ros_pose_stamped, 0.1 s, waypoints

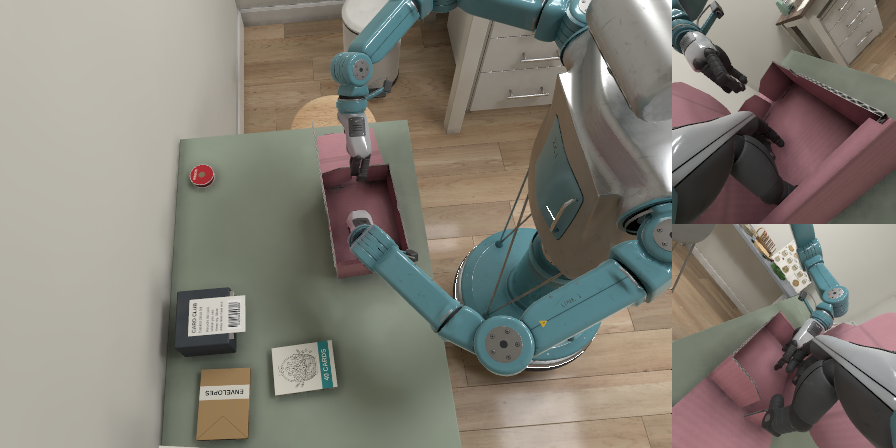R 551 -104 87, 12 12 -98, -6 99 11, 24, tips 17 20 106, 17 74 107, 6 43 75. L 563 47 17, 16 1 -99, -8 100 0, 47, tips 14 -4 124, 14 -89 125, 6 -44 73. Base. Camera 603 563 1143, 0 -45 -89, -100 8 -4
right_pose: {position: {x: 0.5507, y: -0.1036, z: 0.0872}, orientation: {x: -0.024, y: 0.996, z: 0.059, w: 0.064}}
right_gripper: {position: 0.0238}
right_thumb: {thumb_x: 0.0170, thumb_y: 0.0198, thumb_z: 0.1060}
right_index: {index_x: 0.0167, index_y: 0.0737, index_z: 0.1072}
right_middle: {middle_x: 0.0061, middle_y: 0.0434, middle_z: 0.0747}
left_pose: {position: {x: 0.5635, y: 0.0470, z: 0.0167}, orientation: {x: -0.041, y: 0.996, z: 0.002, w: 0.078}}
left_gripper: {position: 0.0474}
left_thumb: {thumb_x: 0.0136, thumb_y: -0.0040, thumb_z: 0.1242}
left_index: {index_x: 0.0136, index_y: -0.0891, index_z: 0.1252}
left_middle: {middle_x: 0.0063, middle_y: -0.0437, middle_z: 0.0732}
base: {forward: 0.0000, left: 0.0000, turn_left: 0.000}

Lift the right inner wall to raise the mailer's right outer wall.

right_pose: {position: {x: 0.5594, y: -0.1734, z: 0.0783}, orientation: {x: -0.013, y: 0.996, z: 0.056, w: 0.062}}
right_gripper: {position: 0.0229}
right_thumb: {thumb_x: 0.0169, thumb_y: 0.0198, thumb_z: 0.1060}
right_index: {index_x: 0.0166, index_y: 0.0738, index_z: 0.1077}
right_middle: {middle_x: 0.0062, middle_y: 0.0435, middle_z: 0.0748}
left_pose: {position: {x: 0.5614, y: 0.0505, z: 0.0008}, orientation: {x: -0.038, y: 0.997, z: -0.006, w: 0.074}}
left_gripper: {position: 0.0491}
left_thumb: {thumb_x: 0.0150, thumb_y: -0.0030, thumb_z: 0.1248}
left_index: {index_x: 0.0151, index_y: -0.0901, index_z: 0.1254}
left_middle: {middle_x: 0.0063, middle_y: -0.0437, middle_z: 0.0733}
base: {forward: 0.0003, left: 0.0003, turn_left: 0.000}
